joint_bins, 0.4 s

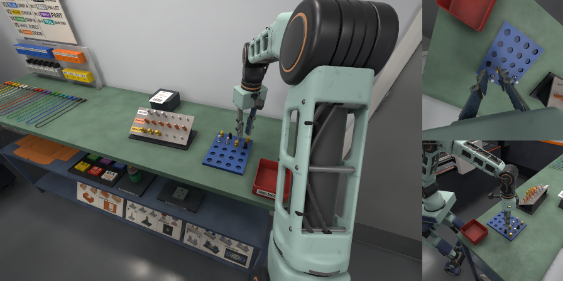R joints 16 28 9 87 -4 65 -24, 556 -87 101, 1 0 -100, -29 96 0, 27. Torso joints 298. Base. Camera 3 122 562, 74 -11 -66, -15 -99 0

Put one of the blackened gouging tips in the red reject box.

132 134 127 130 129 123 125 49 128 128 128 128
